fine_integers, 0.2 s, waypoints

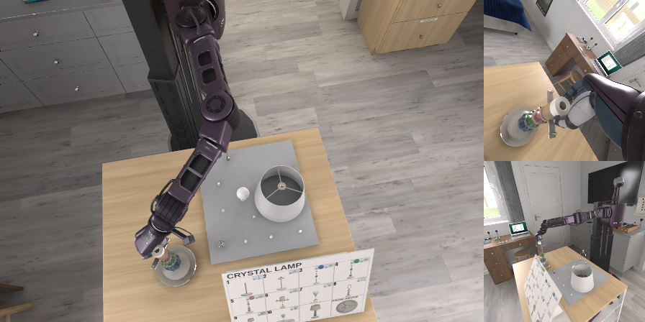R 44 -771 280, 0 0 -100, -75 -66 0, 19, tips 10 17 105, 13 61 105, 5 36 56, -8 33 51, -18 33 46. Base. Camera 324 -924 1248, -8 42 -91, 99 12 -3
4394,-77102,27992,28636,-12881,34,1869,988,1711,10450,1288,6051,10540,542,3629,5575,-781,3305,5097,-1782,3273,4609,0,0,0

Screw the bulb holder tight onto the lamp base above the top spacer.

4397,-77125,28016,28644,-12879,-4,2387,1058,1390,10455,1281,6457,10553,544,3631,5594,-786,3311,5113,-1758,3275,4627,-5,-7,-1
